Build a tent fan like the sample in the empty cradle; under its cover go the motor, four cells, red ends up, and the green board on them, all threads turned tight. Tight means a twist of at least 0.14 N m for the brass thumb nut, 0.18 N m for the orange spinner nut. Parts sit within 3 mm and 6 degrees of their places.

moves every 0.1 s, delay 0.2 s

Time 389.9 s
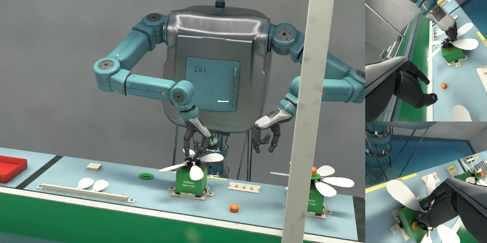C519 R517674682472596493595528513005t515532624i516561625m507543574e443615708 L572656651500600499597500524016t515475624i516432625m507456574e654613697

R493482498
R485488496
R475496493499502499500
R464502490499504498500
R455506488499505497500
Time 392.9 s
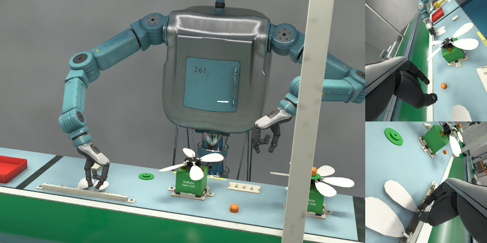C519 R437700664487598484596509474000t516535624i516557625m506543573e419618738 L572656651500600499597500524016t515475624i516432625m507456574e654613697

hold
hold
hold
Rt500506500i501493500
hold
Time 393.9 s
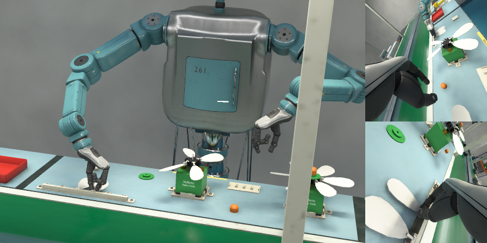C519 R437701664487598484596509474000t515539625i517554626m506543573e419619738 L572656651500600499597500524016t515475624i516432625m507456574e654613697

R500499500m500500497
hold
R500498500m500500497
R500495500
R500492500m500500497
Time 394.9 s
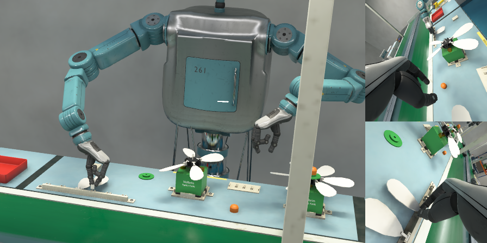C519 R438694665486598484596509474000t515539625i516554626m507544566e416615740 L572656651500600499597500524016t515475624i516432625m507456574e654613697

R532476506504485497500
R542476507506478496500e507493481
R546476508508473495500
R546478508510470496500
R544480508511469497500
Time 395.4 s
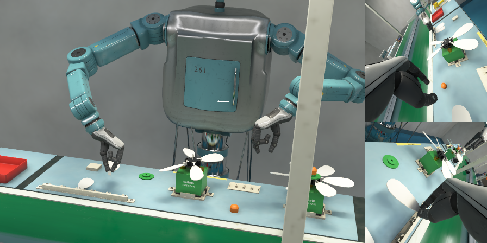C519 R455681667496599489600504503000t515539625i516554626m507544565e418611734 L572656651500600499597500524016t515475624i516432625m507456574e654613697

R543481507511469498500
R543482507511469499500
R544483507510469500500
R545484507510470501500e546494461
R548484507510470503500e552492463
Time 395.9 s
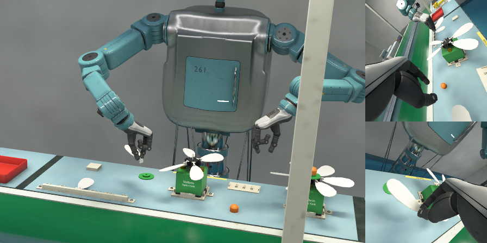C519 R478671671501600508582495556000t515539625i516554626m507544565e433611713 L572656651500600499597500524016t515475624i516432625m507456574e654613697

R550483508510470504500
R550485509509473504500
R548488509507477504500e557487481
R539494508504484503500
R527501505502492502500
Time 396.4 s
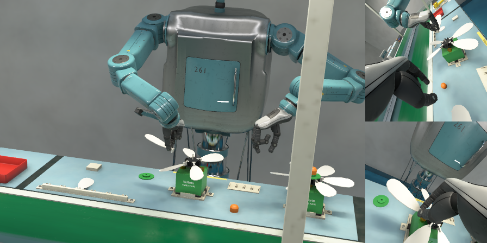C519 R504664674488597522546486588000t515539625i516554626m507544565e462607696 L572656651500600499597500524016t515475624i516432625m507456574e654613697

R515509503
R506515501
R501514501
R500508500
hold
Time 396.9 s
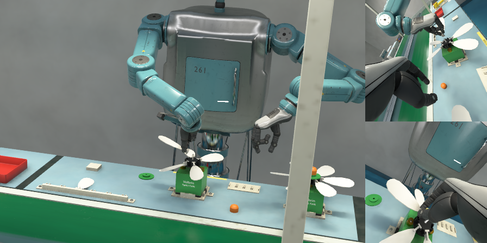C519 R511668676485596523539485591000t515539625i516554626m507544565e472608695 L572656651500600499597500524016t515475624i516432625m507456574e654613697

R500500500
hold
hold
R500501501500504498500
R500502502500508497500
R499503502
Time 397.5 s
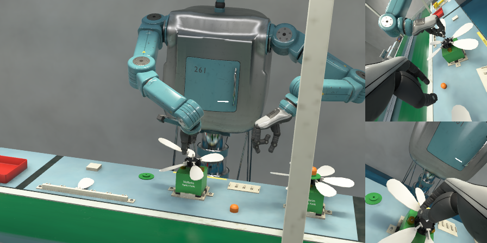C519 R511668676486596523541485590000t515539625i516554626m507544565e471609695 L572656651500600499597500524016t515475624i516432625m507456574e654613697

R499504501500502499500
R500505500
R500505500
R501503500
R501502499
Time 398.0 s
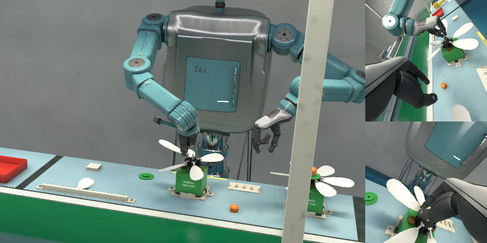C519 R511670676490597523546484587000t515539625i516554626m507544565e469611696 L572656651500600499597500524016t515475624i516432625m507456574e654613697

R501501499498500499500
R500502500495499498500
R498502503490498497500
R498502504486497496500e470495503
R498503505485497495500e469494505
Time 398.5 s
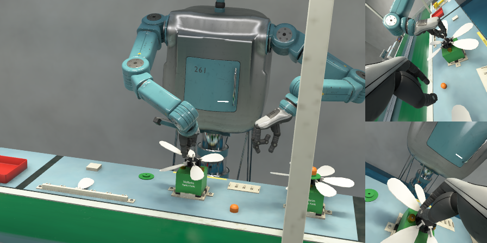C519 R511672676491598516544489589000t515539625i516554626m507544565e465611697 L572656651500600499597500524016t515475624i516432625m507456574e654613697

R498504505486498495500
R498505504489499496500
R499506503492499496500
R499506502495499496500
R499505501497500496500
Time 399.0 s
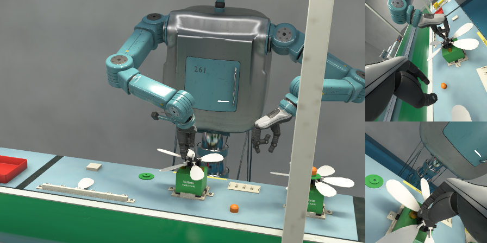C519 R511674677498600493541508591000t515539625i516554626m507544565e452610701 L572656651500600499597500524016t515475624i516432625m507456574e654613697

R499503501499500497500
Rt500507498i501493498
Rt500505499i501495499m500500501
Rm500500502
Ri501494498
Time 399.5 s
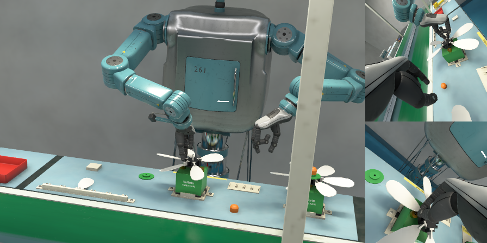C519 R511675678502599490541509591000t515539625i516554626m507544565e450611702 L572656651500600499597500524016t515475624i516432625m507456574e654613697

Rt500503499i500497499
Rt500501500i500501500m500500499
Rt500499500i500501500
Rt500498500i500502500
Rt500498500i500502500m500500499
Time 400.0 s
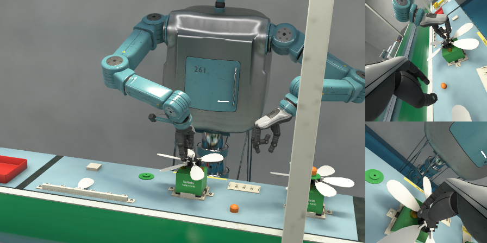C519 R511675678502599490541508591000t515538625i516555626m507544566e450611702 L572656651500600499597500524016t515475624i516432625m507456574e654613697

Rt500497500i500503500
Rt500493499i499506499m500500502
Rt499493499
Rt499496499m500497505
Rt500501500i500501500m500498505
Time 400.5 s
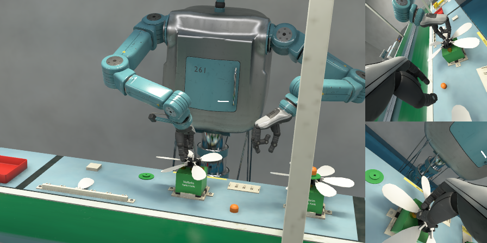C519 R511675678502599490541508591005t515532624i516560625m507544567e450611702 L572656651500600499597500524016t515475624i516432625m507456574e654613697

hold
Rm500500502
Rm500500502
Rm500501502
R500495500
R500487500
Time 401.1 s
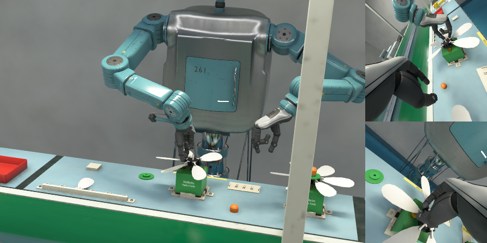C519 R511675678502599490541508591004t515532624i516561625m507542573e450611702 L572656651500600499597500524016t515475624i516432625m507456574e654613697

R498482499m499501501
R493483499
R483489497500503500500
R470496495500508499500
R458502494500515499500
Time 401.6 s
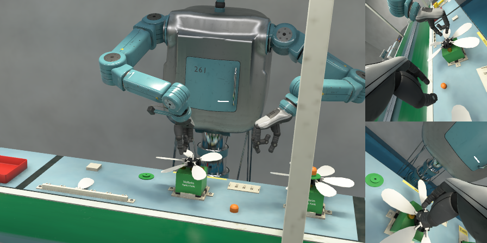C519 R507668677502599490542509590005t515532624i516561625m506544574e446607703 L572656651500600499597500524016t515475624i516432625m507456574e654613697

R451506493499520498500e459498525
R447509491498524498500e458497530
R446510491498528498500e461498533
R446511492498530498500
R447512492498531499500
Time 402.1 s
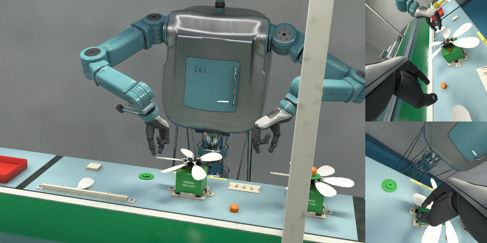C519 R482671674501599487573509568005t515532624i516561625m506544574e427607717 L572656651500600499597500524016t515475624i516432625m507456574e654613697

R447513492497531499500
R448513491497531499500
R448514492497531499500
R448514492497530500500e485497526
R448515492497528500500e489497521
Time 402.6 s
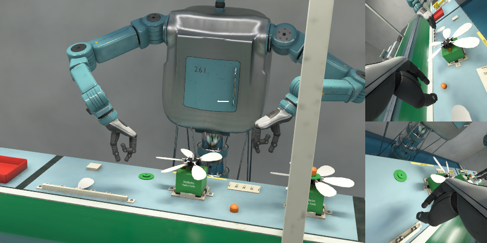C519 R454678671494599484598508518005t515532624i516561625m506544574e415607736 L572656651500600499597500524016t515475624i516432625m507456574e654613697

R449517491497525500500
R453518492498520500500
R460518494498515501500
R472517495499509501500
R485517497
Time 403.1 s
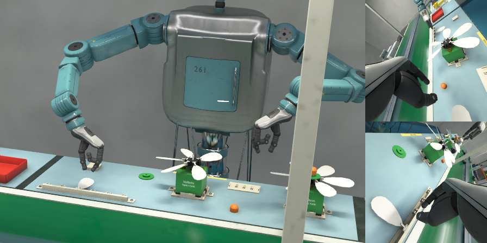C519 R428687668488598484597508477005t515532624i516561625m506544574e412608743 L572656651500600499597500524016t515475624i516432625m507456574e654613697

R494513499
hold
R500501500
hold
hold
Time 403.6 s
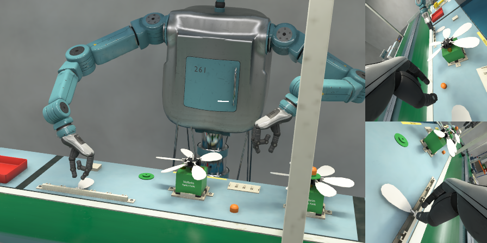C519 R424692668487598484596509474005t515532624i516561625m506544574e414611741 L572656651500600499597500524016t515475624i516432625m507456574e654613697

R500510500t500501500
R500520500500501500500t500505499i500496499m500500499
R501524500t500502500i500498500m501500500
R500521499t500502500i500498500
R500513500t500505499i500496499m500500498
Rt500501500i500499500m499500500
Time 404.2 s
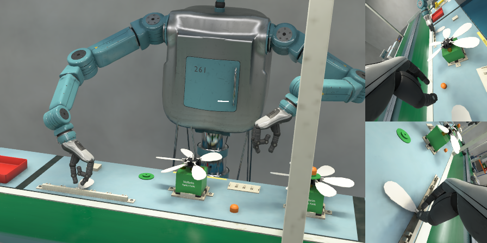C519 R424699668487598484596509473001t515535624i516559625m506544574e417616739 L572656651500600499597500524016t515475624i516432625m507456574e654613697

Rt500504499i501496499m500500499
Rt500504499i501496499m500500497
hold
Rt500504499m500500497
Ri500497499m500500497
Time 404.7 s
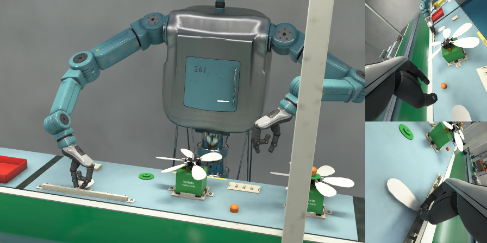C519 R424701668486598484596509473000t516538624i517555624m506544571e418617739 L572656651500600499597500524016t515475624i516432625m507456574e654613697

Rm500500497
R500499500t500504499m500500497
R500498500m500500497
R500498499
R500496500i500496499m500501498
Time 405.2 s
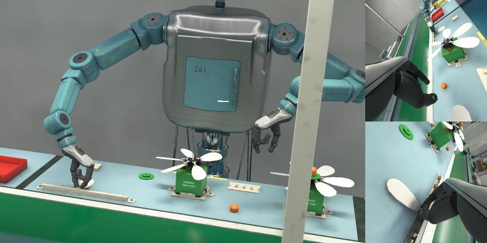C519 R424701668486598484596509473000t515539624i516555624m506544566e418616739 L572656651500600499597500524016t515475624i516432625m507456574e654613697

R500493500
R500488500e493491503
R500483500t500504499e492488503
R503479500e491487506
R507476501e491486507
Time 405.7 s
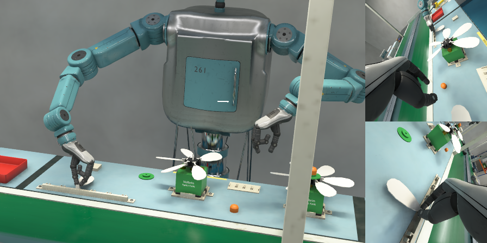C519 R424696668486598484596509473000t515539624i516555625m506545564e415613740 L572656651500600499597500524016t515475624i516432625m507456574e654613697

R517475502501504498500
R530474501502512497500
R542476503503518496500
R548477504503523495500
R549480504504526494500
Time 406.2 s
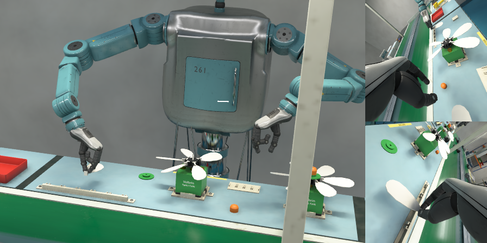C519 R436683668487598488591507459000t515539624i516555625m506545564e411606745 L572656651500600499597500524016t515475624i516432625m507456574e654613697

R548482504504528493500
R548484504503528492500
R548486504502529492500e504515502
R548487504501530492500e509526501
R547487504500532492500
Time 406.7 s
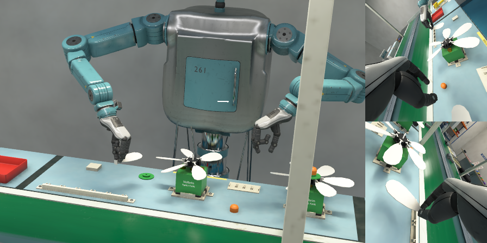C519 R462674669495600497562501422000t515539624i516555625m506545564e410605746 L572656651500600499597500524016t515475624i516432625m507456574e654613697

R547487504499532491500
R549488504498532491500
R550488504497532492500
R551488504496532493500
R552489505496531493500e554542473
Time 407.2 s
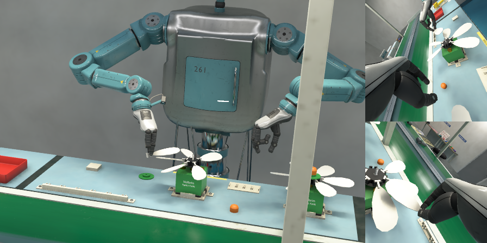C519 R488668671508599494510493401000t515539624i516555625m506545564e421623741 L572656651500600499597500524016t515475624i516432625m507456574e654613697

R553491506496528494500e563538472
R553492506495525495500e568533476
R550494506496521497500e567525481
R543497505497515498500e557515487
R531503503498508499500
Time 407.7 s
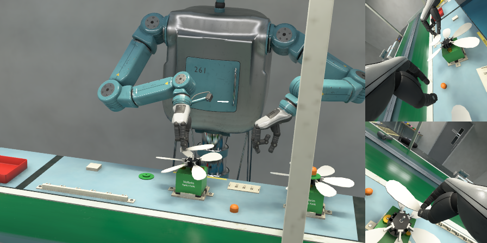C519 R515663672512597481462487409000t515539624i516555625m506545564e452642727 L572656651500600499597500524016t515475624i516432625m507456574e654613697

R519509502
R508515501
R503516501
R500510500
hold
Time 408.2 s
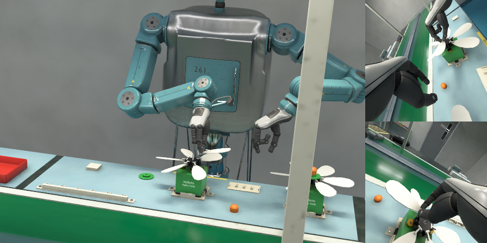C519 R525668672511597478455485412000t515539624i516555625m506545564e463645726 L572656651500600499597500524016t515475624i516432625m507456574e654613697

hold
hold
R499501501501498497500
R498503501502496495500
R498504501502496496500
R499504500
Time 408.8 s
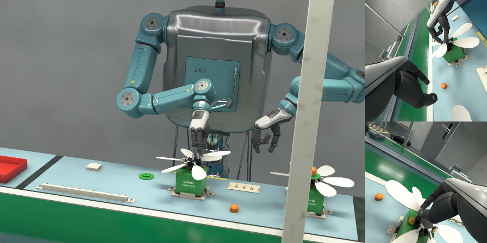C519 R525669672514597479457487411000t515539624i516555625m506545564e460645728 L572656651500600499597500524016t515475624i516432625m507456574e654613697

R500505500
R500505500
R500503501
R499502501
R500501501502499501500
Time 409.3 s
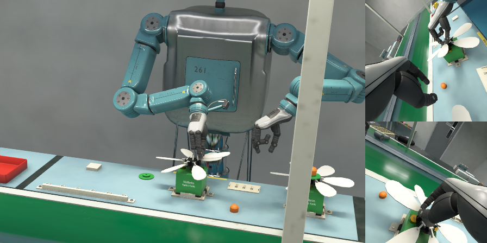C519 R524671673517597481459489410000t515539624i516555625m506545564e459646729 L572656651500600499597500524016t515475624i516432625m507456574e654613697

R501501500505499502500
R501502497510498504500
R501503495514497505500e510492484
R502503495515497506500
R502503495513498506500
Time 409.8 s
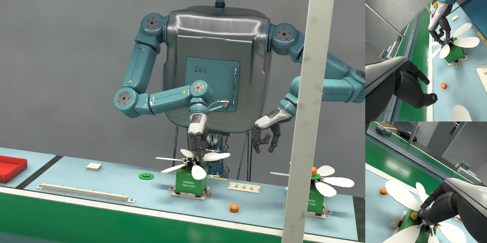C519 R524672673514599491461497408000t515539624i516555625m506545564e462644725 L572656651500600499597500524016t515475624i516432625m507456574e654613697

R502505497511498505500
R502506498508499504500
R501506498505500504500
R501504499502500504500
R501503500t501505499
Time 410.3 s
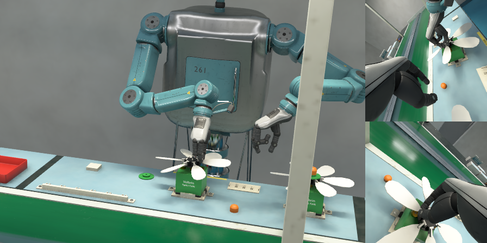C519 R525674672506599512464513408000t515539624i516555625m506545564e467642720 L572656651500600499597500524016t515475624i516432625m507456574e654613697

R500501500500500501500t501503499i500498499m500499501
Rt501502500i500498500m500499502
R500500500
Rt500502499m500500502
Rt500501499i500499499m500500501
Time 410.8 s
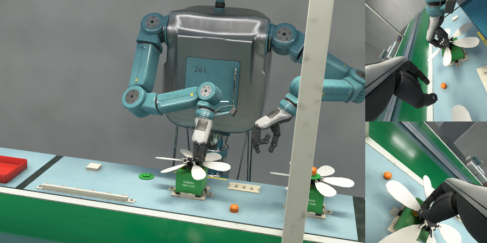C519 R525675671503599513463513408000t516539624i516555625m506544566e468641719 L572656651500600499597500524016t515475624i516432625m507456574e654613697

Rt500500499i500500499m500500499
Rt500499500i500501500
Rt500498500i500502500
Rt500498500i499503500
Rt500497500i499503500
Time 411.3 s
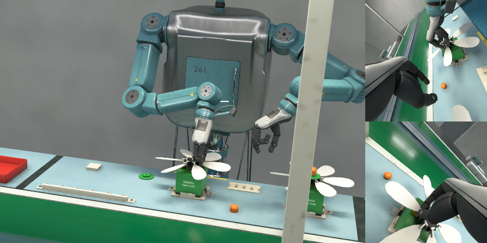C519 R525675671503599513463513408000t516538624i516556625m506544566e468641719 L572656651500600499597500524016t515475624i516432625m507456574e654613697

Ri500502500
Rt500498500i500501500m500500502
Rt500498500i500501500m500499503
Ri500502501m500498504
Rm500498504
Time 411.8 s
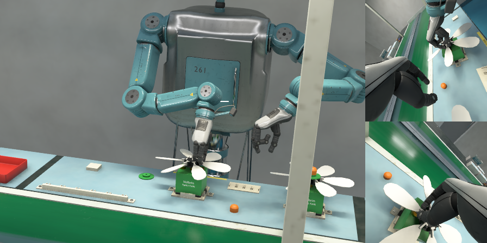C519 R525675671503599513463513408002t515535624i516559625m506544567e468641719 L572656651500600499597500524016t515475624i516432625m507456574e654613697

Rm500499503
R500497500t500499501m500500502
R500490500m500501502
R500485500
R500485500m500501502
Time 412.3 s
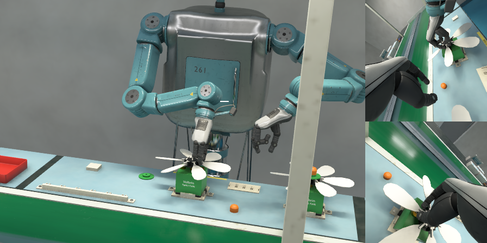C519 R525674671503599513463513408003t515533625i516561626m507542572e469641719 L572656651500600499597500524016t515475624i516432625m507456574e654613697

R500489500
R500494500
hold
hold
hold
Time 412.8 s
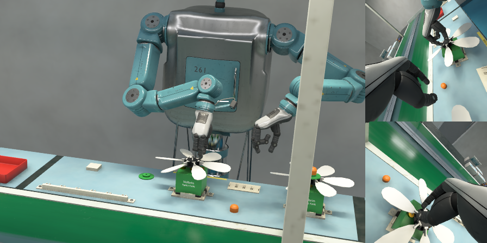C519 R525669671503599513463513408004t515533625i516561626m507543574e469640717 L572656651500600499597500524016t515475624i516432625m507456574e654613697

Rt500499500i499502500
Rt499490502i498513502
Rt499474502i498529502
Rt500463499i499536499
Rt501465496i501531495
Rt501478496
hold
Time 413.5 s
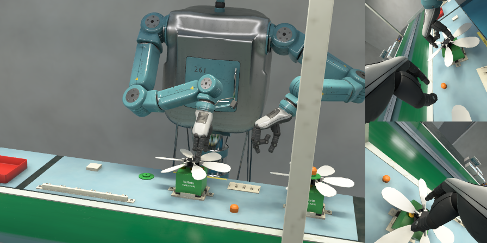C519 R525669671503599513463513408057t515498625i514598626m507543574e469640717 L572656651500600499597500524016t515475624i516432625m507456574e654613697

hold
hold
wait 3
R492499504500499500500t500510501i500496500
R483497510500497500500t500515501i500490500
R471496517499493500500t500515499i500491500e465500510
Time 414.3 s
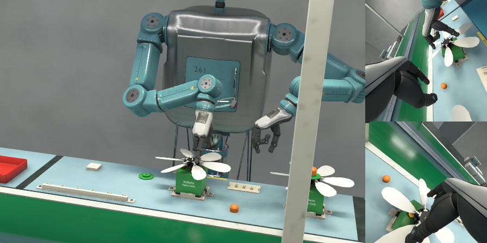C519 R524669672503599513464513408066t515490624i515600626m507543574e468640718 L572656651500600499597500524016t515475624i516432625m507456574e654613697

R463497523498488500500t500512493i500494498e452498516
R457499526498483500500t500512486i500493490e441495524
R455501528498480500500t500510485i500489483e436489533
R454504528497478500500t501509489i501490484e433481541
R455509528497477500500i501491491e433473548
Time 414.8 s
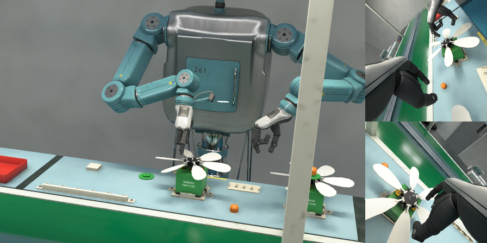C519 R505668684500600510486510401034t516513612i515582617m507543574e443638730 L572656651500600499597500524016t515475624i516432625m507456574e654613697

R456515527497477500500i501497497e438465553
R458521525497477499500t500504499i500496499
R463529522497478498500t500502499i500499499
R469536519497480498500t500503499i501497499m500500497
R478541513498484498500t500499500i500500501m500500501
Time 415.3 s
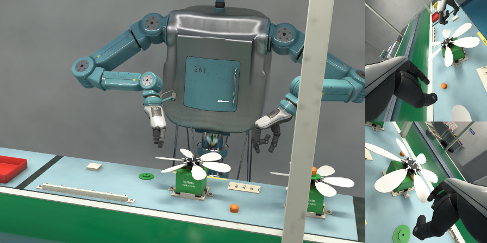C519 R484677699498600503528503404023t517520606i516574607m507543574e415620758 L572656651500600499597500524016t515475624i516432625m507456574e654613697

R487542508499487498500t499500500i500498500m500501500
R494535504499493499500t500500501i500500501m500500502
R498525501t500501500i500498500
R500513500i500501500
R500504500500500500500
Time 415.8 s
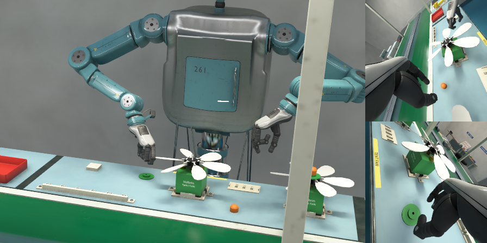C519 R477696703500600500545500411021t516521607i517572608m507543574e413618765 L572656651500600499597500524016t515475624i516432625m507456574e654613697

Ri500501500
hold
hold
R501506499
R501512499
R500518500
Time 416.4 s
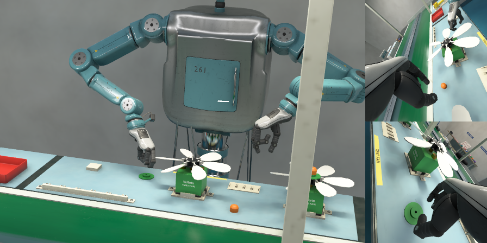C519 R478697703500600500545500411021t516522606i517573608m507543574e413619765 L572656651500600499597500524016t515475624i516432625m507456574e654613697

R500519500
R500517500500500499500
R500513500
R500508500
hold
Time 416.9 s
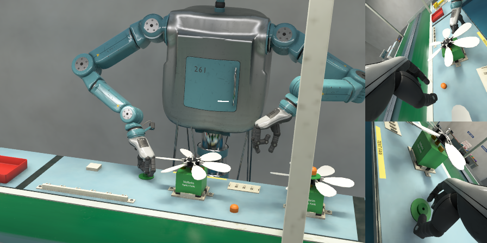C519 R478706703500600500545500411021t516522606i517573608m507543574e416624765 L572656651500600499597500524016t515475624i516432625m507456574e654613697

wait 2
Rt501505500i501495500
hold
Ri501495500
Ri500495500
Rt500501500i500495500
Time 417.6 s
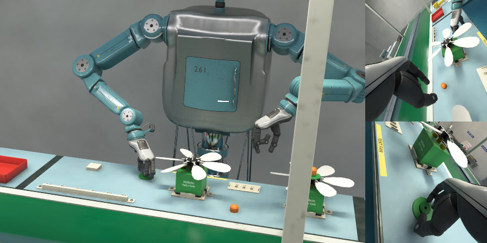C519 R478707703500600500545500411015t517525606i518568608m507543574e416624765 L572656651500600499597500524016t515475624i516432625m507456574e654613697

Rt500501500i500495500
Rt500499500i500499500
Rt500502499i500498499m500500498
R500495500m500500497
R500486500t501504499i501496499m500500497
